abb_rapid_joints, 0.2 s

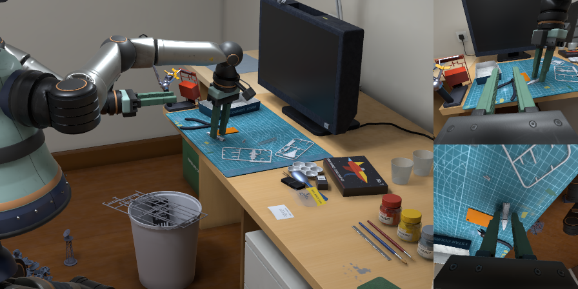R joints 95 -18 99 70 -88 -89 -119, 542 -336 24, 7 16 -98, -92 39 0, 21. L joints 88 3 -118 83 143 40 136, 553 -189 97, 64 -77 -1, -77 -64 0, 26. Torso joints 145. Camera -1091 -1053 780, 84 37 -41, 41 -91 0
T_ROB_R: MoveAbsJ [95.0,-17.6,99.4,70.3,-88.4,-89.4,-119.4], vmax, fine, tool0;
T_ROB_R: g_MoveTo 21.2;
T_ROB_L: MoveAbsJ [87.7,3.3,-117.6,83.3,142.5,39.8,136.3], vmax, fine, tool0;
T_ROB_L: g_MoveTo 26.4;
Set_torso [144.6];

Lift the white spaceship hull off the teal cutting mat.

T_ROB_R: MoveAbsJ [94.4,-17.7,99.5,70.3,-87.9,-88.9,-119.4], vmax, fine, tool0;
